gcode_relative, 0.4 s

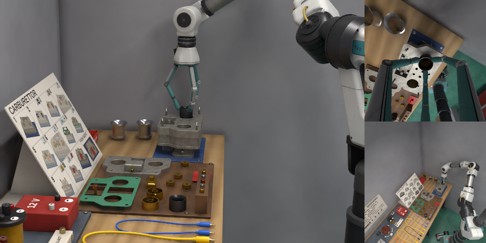R 132 -717 125, 0 1 -100, -81 59 1, 38, tips 0 -24 199, 22 14 199, -22 14 199. Base. Camera 1109 966 644, -48 -83 -28, -87 49 2

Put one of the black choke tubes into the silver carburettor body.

G91 G1 X-0.5 Y-0.1 Z-16.8 A0.0 B0.0 C0.0 S23.5
